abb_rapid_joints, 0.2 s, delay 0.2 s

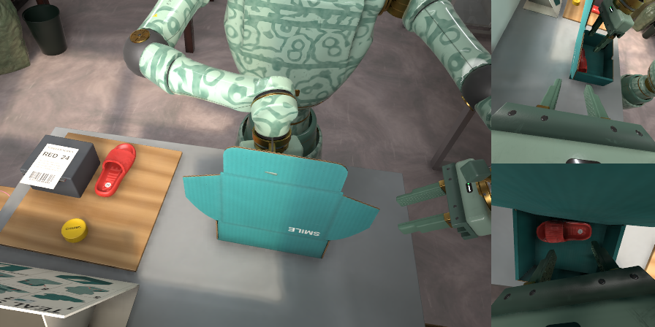R joints 93 15 -82 86 106 -107 85, 561 -22 918, 20 7 -98, 31 -95 0, 67. L joints 87 29 -45 49 142 -124 -28, 638 207 1017, -5 -70 -71, -100 5 2, 44. Torso joints 259. Base. Camera 1025 -32 1557, -64 -6 -77, -14 99 4
T_ROB_R: MoveAbsJ [92.8,15.4,-81.6,86.5,106.2,-106.7,85.4], vmax, fine, tool0;
T_ROB_R: g_MoveTo 66.9;
T_ROB_L: MoveAbsJ [87.2,28.7,-44.7,48.9,142.5,-124.3,-27.9], vmax, fine, tool0;
T_ROB_L: g_MoveTo 44.0;
Set_torso [259.2];
Set_base [0.0,0.0,0.0];

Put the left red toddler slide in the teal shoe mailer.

T_ROB_R: MoveAbsJ [88.5,34.9,-76.2,102.3,110.1,-106.9,60.2], vmax, fine, tool0;
T_ROB_L: MoveAbsJ [87.2,28.7,-44.7,49.0,142.4,-124.3,-27.8], vmax, fine, tool0;
